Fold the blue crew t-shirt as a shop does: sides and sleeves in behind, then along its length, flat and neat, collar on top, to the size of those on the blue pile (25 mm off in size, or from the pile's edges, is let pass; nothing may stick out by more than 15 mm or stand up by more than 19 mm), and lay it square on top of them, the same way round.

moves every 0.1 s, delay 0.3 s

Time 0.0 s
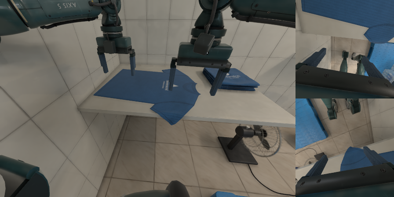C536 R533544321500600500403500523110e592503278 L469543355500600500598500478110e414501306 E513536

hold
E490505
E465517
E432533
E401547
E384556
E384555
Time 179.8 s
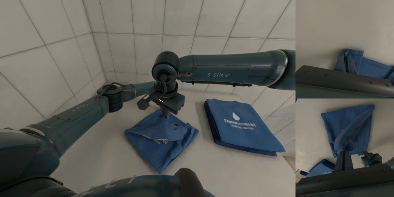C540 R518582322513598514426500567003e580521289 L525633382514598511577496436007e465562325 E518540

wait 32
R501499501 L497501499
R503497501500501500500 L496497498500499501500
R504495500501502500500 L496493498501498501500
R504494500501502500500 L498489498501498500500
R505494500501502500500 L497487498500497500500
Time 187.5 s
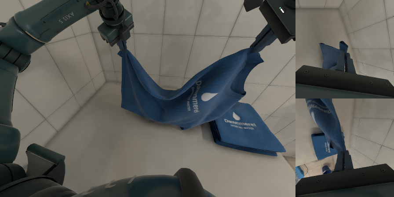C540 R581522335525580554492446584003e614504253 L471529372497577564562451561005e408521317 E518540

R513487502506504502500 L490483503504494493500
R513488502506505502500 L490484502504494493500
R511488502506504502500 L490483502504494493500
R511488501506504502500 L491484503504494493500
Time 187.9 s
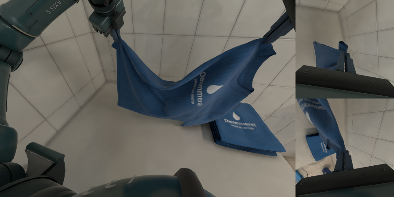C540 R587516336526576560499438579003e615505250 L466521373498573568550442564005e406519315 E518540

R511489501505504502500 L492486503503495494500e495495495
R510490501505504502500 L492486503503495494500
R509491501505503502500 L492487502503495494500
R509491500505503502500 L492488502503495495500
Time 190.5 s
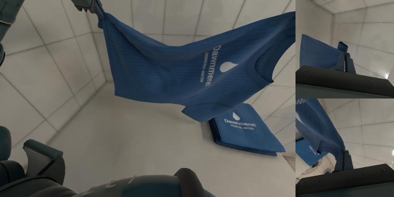C540 R600503337530564570517424562003e619505245 L455504376500563578517423562005e401517311 E518540

R498497496 B456490556
B450488564
R501500499501500500500 L501499499 B450487565
B453488561
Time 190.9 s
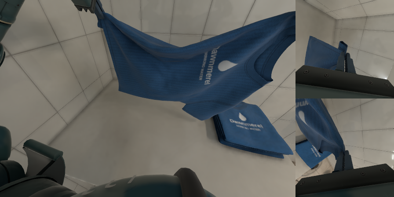C540 R600503337530564570517424563003e618505245 L455504377499563578517423562005e399517306 E518540

B461491551
B471494537
B485496520
hold
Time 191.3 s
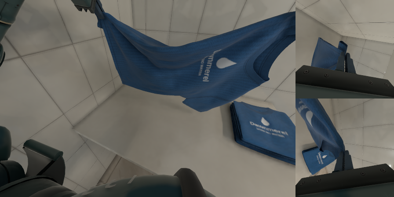C540 R600503337530564571517423562003e618506245 L455504377500562578517423562005e400517308 E518540

hold
hold
hold
hold
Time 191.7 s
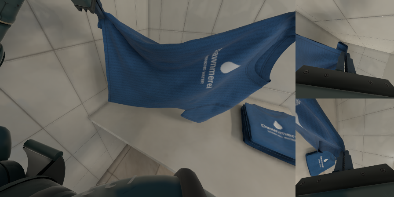C540 R600503337530564571517423562003e619506245 L455504376500563578518423562005e402517312 E518540

hold
hold
hold
hold
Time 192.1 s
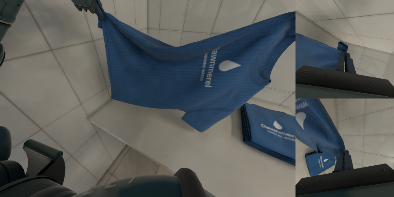C540 R600503337530564571517423562003e619506245 L455504377500563578517423562005e402517311 E518540

hold
E491498
E468493
E443487
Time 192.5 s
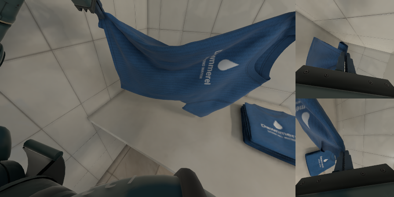C540 R600503337530564571517423562003e619506245 L455504377500563578518423562005e402517311 E518540

E431484
E442487
hold
hold
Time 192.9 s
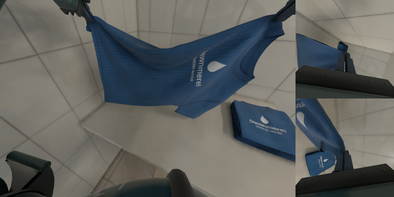C538 R583504351519564574508423564003e615506262 L434505368488563577508423564005e391517296 E509538

hold
hold
hold
hold
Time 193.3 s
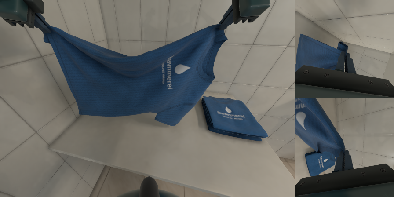C536 R563505362507564577497423564003e609507280 L413505356476563574498423564005e382518277 E500536

hold
hold
hold
R501500503 L501500504
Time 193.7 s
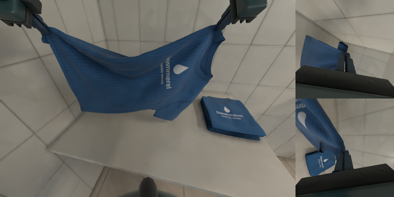C536 R562505363507564577497423564003e609507280 L413505356476563574498423564005e381518277 E500536

R503500507501500500500 L501500508501500500500
R504500511502500500500 L501500511502500500500
R505500512502500500500 L502500513
R505500514502500500500 L502500514502500500500
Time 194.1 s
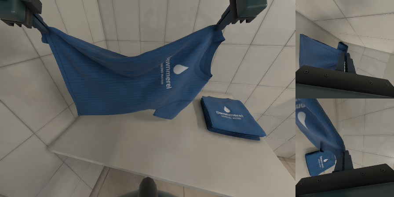C536 R563505363507564577497423564003e608507281 L413505357476563574498423564005e382518278 E500536

R506500516503500500500 L502500516503500500500
R507500517503500500500 L502500518
R507500518503500500500 L503500520503500500500
R507501520503501500500 L503500521503500500500
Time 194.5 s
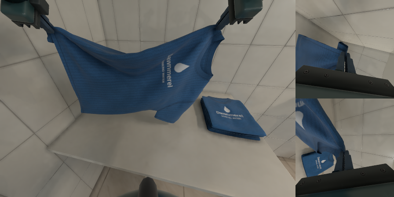C536 R565505369507562578497422562003e608508282 L414505363476560576498421562005e384518280 E500536

R507501520503500500500 L503500521503500500500
R508500520503500500500 L503500522503500499500
R509500521503500500500 L503500522503500500500
R508500522503500500500 L503501522503500500500
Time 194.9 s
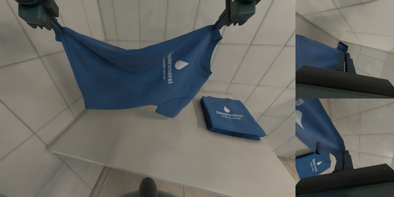C536 R568505378508559580498419559003e606510285 L415505371476558578498419559005e387518284 E500536

R508500521504501500500 L503501522503500500500
R509500520504501500500 L503500522503500500500
R508500520503500500500 L503499521504500500500
R507499519503500500500 L503499520
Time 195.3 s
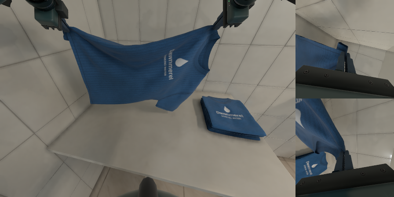C536 R572505387508556583498417556003e604511288 L416506381476555580498417556005e392518289 E500536

R507500519503500500500 L503500520503500500500
R507500517503500501500 L503500519503500500500
R507500516 L502500517503500500500
R506500514502501500500 L502500514
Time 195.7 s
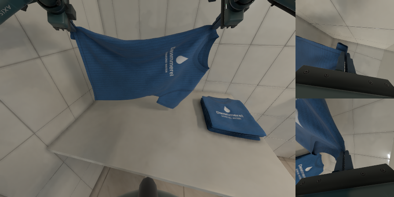C536 R575506396508552585498415552003e601512291 L417506391476552582498415553005e397518293 E500536

R504500512503500499500 L501500513502500500500
R504499510 L502500511
R504499508502500500500 L501500509502500500500
R502500505
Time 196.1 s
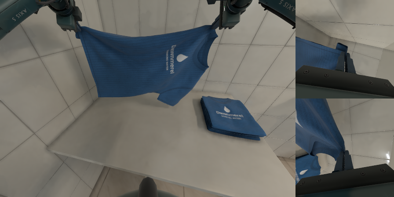C536 R578506403508550586499413550003e598513294 L418506398476549584499413550005e401518296 E500536

L500500501
hold
hold
hold
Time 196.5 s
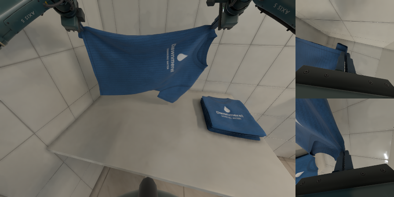C536 R579506406508548587498412548003e596513295 L419506401477547585499413548005e402518297 E500536

hold
hold
hold
hold
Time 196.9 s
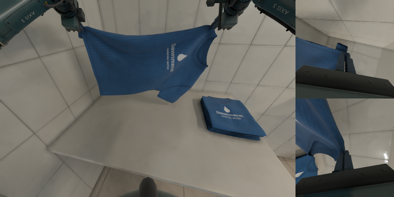C536 R579506406508548587498412548003e596513295 L419506401477547585499412548005e402518297 E500536

hold
hold
hold
hold
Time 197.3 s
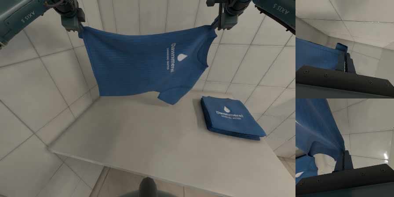C536 R579506406508548587498412548003e596513295 L419506401477547585499412548005e402518297 E500536

hold
hold
hold
hold
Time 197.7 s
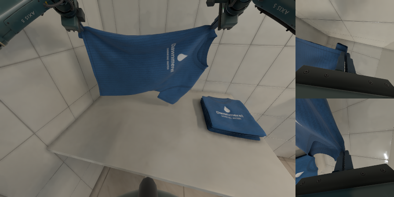C536 R579506406508548587498412548003e596513295 L419506401477547585499412548005e402518297 E500536

hold
hold
L500499500e502507504
Le505514508
Le506516509
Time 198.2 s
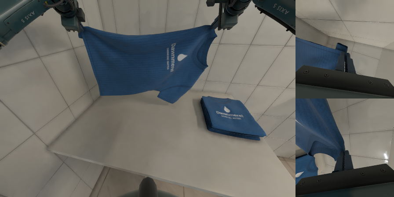C536 R579506406508548587498412548003e596513295 L419506401477547585499412548005e402518297 E500536

Le507516509
Le509517509
Le510516509
R500499500 Le511514509
